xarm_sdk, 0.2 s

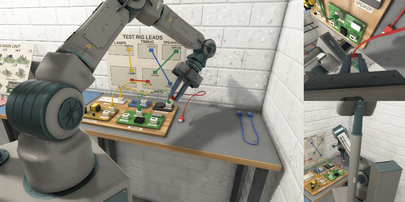R 496 56 927, -70 3 -72, 61 -49 -62, 18. Base. Camera -9 -413 1204, 59 70 -40, 76 -65 -1
arm.set_servo_cartesian([495.7, 55.5, 926.7, -139.3, 18.9, 66.9])
arm.set_gripper_position(140)
base.move(0.0, 0.0, 0.0)

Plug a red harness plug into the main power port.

arm.set_servo_cartesian([478.1, 76.0, 930.1, -135.9, 7.0, 85.7])
arm.set_gripper_position(0)
base.move(-0.1, 0.0, 0.0)
